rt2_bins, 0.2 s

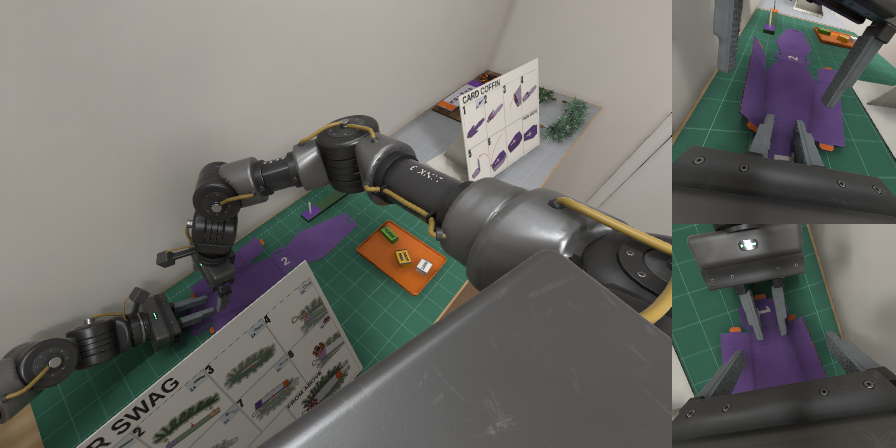R 540 43 926, 10 34 -94, 98 13 15, 110. L 524 74 878, 11 -88 -47, -99 -12 -1, 28. Base. Head -31 51. Camera 112 -40 1548, 54 -33 -78, -52 -85 0

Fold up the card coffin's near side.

0 117 126 127 142 130 123 0 128 128 128 128 128 128 190 128 128 128 128 128
